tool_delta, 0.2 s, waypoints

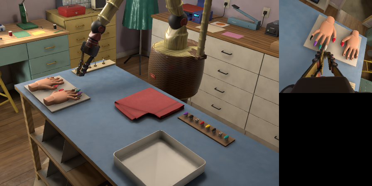R -318 732 1525, -37 90 -24, -88 -25 41, 13. Camera 1661, 2 49 87, 100 -3 0

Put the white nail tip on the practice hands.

R492556515499495524496
